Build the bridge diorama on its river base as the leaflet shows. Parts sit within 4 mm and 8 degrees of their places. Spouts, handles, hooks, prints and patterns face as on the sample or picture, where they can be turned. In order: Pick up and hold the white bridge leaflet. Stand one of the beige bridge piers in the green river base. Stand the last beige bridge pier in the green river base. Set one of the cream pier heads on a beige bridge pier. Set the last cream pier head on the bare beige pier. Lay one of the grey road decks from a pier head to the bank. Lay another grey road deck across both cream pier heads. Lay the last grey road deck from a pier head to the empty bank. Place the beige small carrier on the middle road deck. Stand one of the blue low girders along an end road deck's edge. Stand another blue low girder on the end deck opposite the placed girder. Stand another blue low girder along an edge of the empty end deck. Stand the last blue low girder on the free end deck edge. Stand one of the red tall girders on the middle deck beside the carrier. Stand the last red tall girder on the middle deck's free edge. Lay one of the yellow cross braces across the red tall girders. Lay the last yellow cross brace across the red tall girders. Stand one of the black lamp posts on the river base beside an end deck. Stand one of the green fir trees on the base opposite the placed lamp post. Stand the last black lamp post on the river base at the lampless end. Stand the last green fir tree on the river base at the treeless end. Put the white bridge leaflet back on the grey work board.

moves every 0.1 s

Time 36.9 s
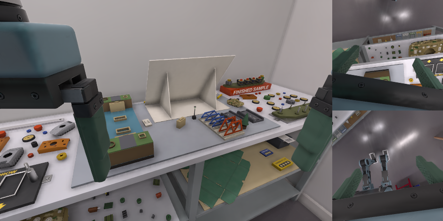C528 R556539284501600500600499500110e621512256 L468534278501600501400501501110e397506270 E500527

hold
R500498500e500502504 L500498500e501503503
R500493499e498506511 L500493499e505506511
R500487499e497506515 L500488499e507506514
R500483500e496499513 L500482500e509501513
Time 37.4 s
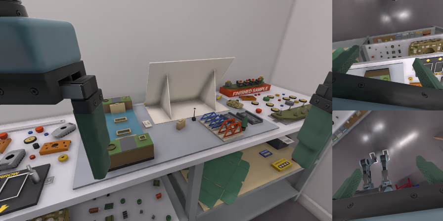C528 R556538285501600500600499499110e620517260 L468533279501600501400501500110e398512275 E500527

R500478500501500500500e496488506 L500477500501500500500e509494510
R500474500e497479500 L500474499e506484503
R500475499e498477497 L500476499e502479498
R500478499e499478497 L500478500e501478496
R500478500e499478497 L500478500e501478496
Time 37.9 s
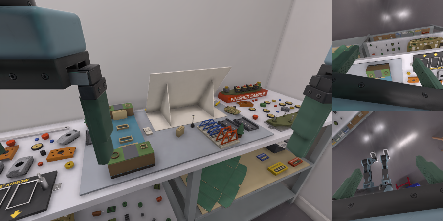C528 R556537288501600501600499499110e619520264 L468531282501600502400501500110e401516279 E500527

R500478500e499478497 L500478500e501477496
R500478500e499478497 L500479499e500478495
R500479500e499479497 L500479499501500500500e500479495
R500479499501500500500e499479497 L500479500e501479496
R500479499e499478496 L501479500e500479495
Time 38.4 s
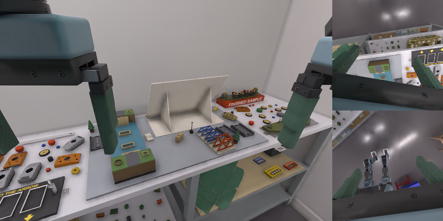C528 R556537293501600502600499499110e618521267 L468532286501600503400501500110e401516282 E500527

R500479500e499478496 L501479500e500478494
R500479500e498478496 L500479500e500479494
R500479500e498478495 L500479500e500479493
R500482501e498480495 L500482500e500481493
R500485501e498482495 L500485501e499483493
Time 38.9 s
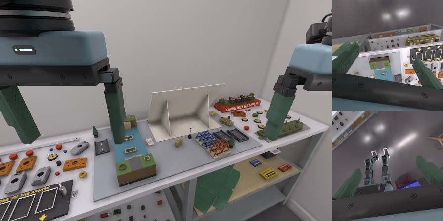C528 R556540301501600502600499499110e617523273 L468535294500600503400500500110e401519286 E500527

R500490502499500500500e499484494 L500490502499500500500e498485492
R500497503e500490496 L500497503
R500503502499500500500e500499500 L500502503499500500500
L500501501
R500498500500500500500
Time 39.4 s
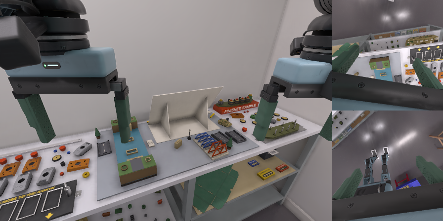C528 R556544305501600500600499499110e617524275 L468539299501600501400501500110e401520288 E500527

hold
L500499499500500500500
B501499500
B502497501
B505494503
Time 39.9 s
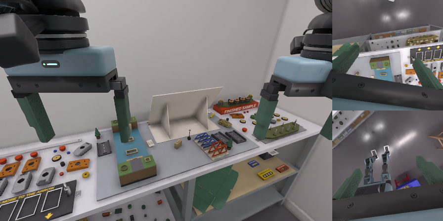C528 R556544305501600500600499499110e617523275 L468539299501600501400501500110e401520288 E500527

B508490504
B511487505
B514484506
B516481508
B518478509
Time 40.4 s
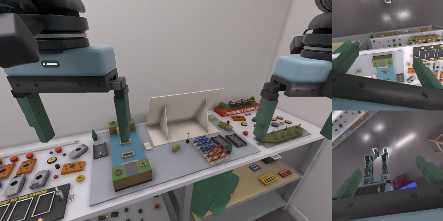C528 R556544305501600500600499499110e616523274 L468539299501600501400501500110e400520288 E500527

B520476510
B523474511
B525471512
B526469513
B527467513
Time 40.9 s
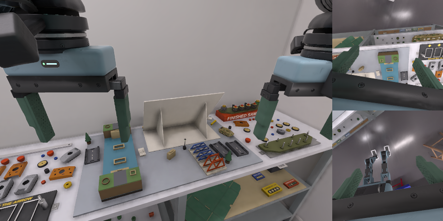C528 R556544305501600500600499499110e616523273 L468539299501600501400501500110e400520287 E500527

B529466514
B530465514
B531464515
B532463515
B533462516
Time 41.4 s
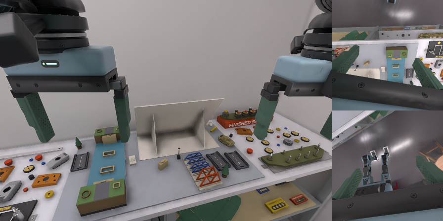C528 R556544305501600500600499499110e615523273 L468539299501600501400501500110e399520287 E500527

B532462516
B532462516
B532462515
B531463515
B531464515
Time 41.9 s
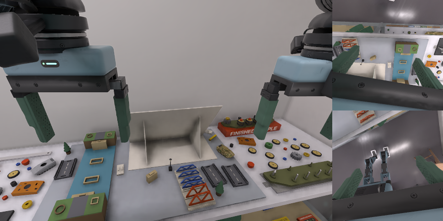C528 R556544305501600500600499499110e615523273 L468539299501600501400501500110e399520287 E500527

B530465514
B528467513
B527469513
B525470513
B523472511
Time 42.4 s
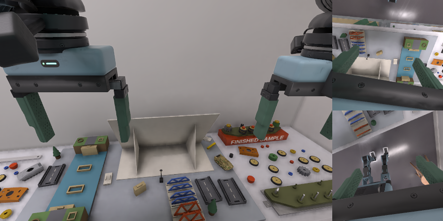C528 R556544305501600500600499499110e616523273 L468539299501600501400501500110e400520287 E500527

B521475510
B519478509
B517480508
B515483507
B512486506
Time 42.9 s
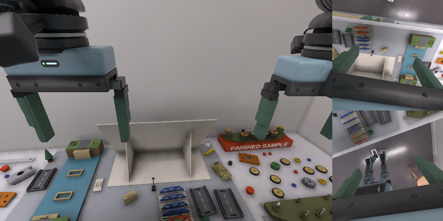C528 R556544305501600500600499499110e616523274 L468539299500600501400500500110e400520287 E500527

B509489505
B506492503
B504495502
hold
hold
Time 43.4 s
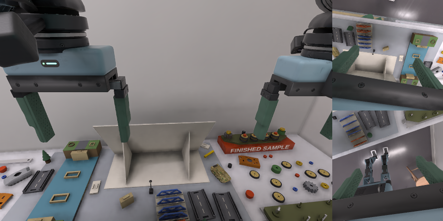C528 R556544305501600500600499499110e617523275 L468539299500600501400500500110e401520288 E500527

hold
hold
hold
hold
hold
hold
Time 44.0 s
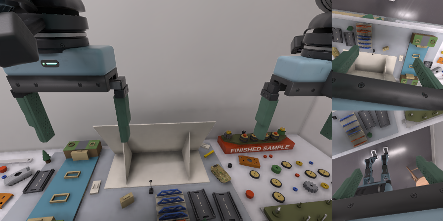C528 R556544305501600500600499499110e617523275 L468539299501600501400501500110e401520288 E500527

R496501503500502501494 L496505500500499500500e492498495
R492503507500505502500e497495500 L491513501500497500500e485497490
R484506512500510503494e494488499 L482523503500494500500e475497484
R478506517501514505500e491485499 L475530504500491500500e468498478
R474510520501516506494e488492506 L470539505499490500500e467511482
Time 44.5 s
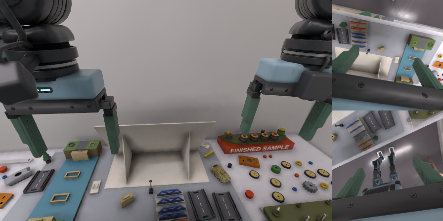C528 R549547311496600500599504485098e614520276 L461549300500600501400500492110e391519282 E500527

R473509522501517506500e487496510 L469539505500490500500e468520486
R473509523502517506494 L470540506500490500500e470525486
R474509522502516506500 L470540505500489500500e471525484
R474509522503516506494 L470540505500489500500e474524483
R474510522503517506500 L470540505500490500500
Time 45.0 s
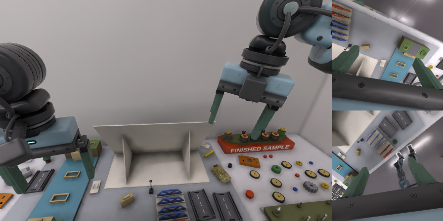C528 R535552323486599507588515455080e606518281 L444571303500600500404500472110e375532273 E500527

R474509523503517505494 L469540505500490500500
R474510523504517505500 L469540505500489500500
R474510523504517505494e483505513 L470540505500489500500
R474509523504517505500 L471540505500490500500e484521480
R474509523505517504494 L471538505500490500500
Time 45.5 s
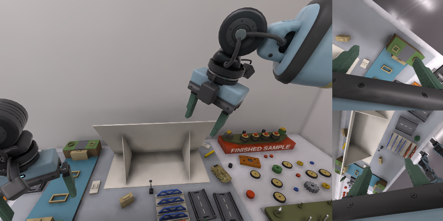C528 R520557335481597518567526431068e596519287 L427593305500600499412500453110e364545262 E500527

R474505523506516504500 L474532505501491500500
R476513523504517504494 L481528502499494500500
R476509523505517504500 L488516502500496500500
R476508523506517503494 L495507502
R476509523506517503500
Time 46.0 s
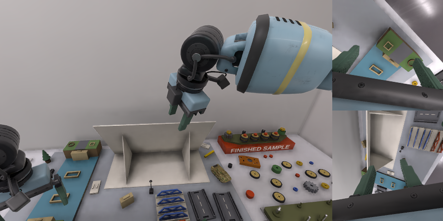C528 R506562348484593534540538416050e583519293 L417606307500600500417500444110e360550256 E500527

R476509523506516502494 L500499500
R476509523506516502500
R477508522506516502494
R480508520506515501500
R485506515504511500500
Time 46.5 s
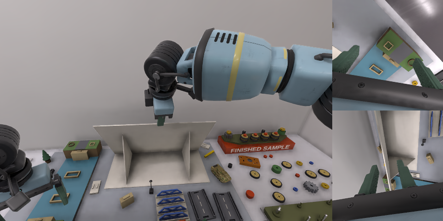C528 R494567360494588547512548413038e565520296 L417605307500600500417500444110e361550256 E500527

R491503509503507500500
R496501504
hold
R500500500500500500497
R500500500500500500497
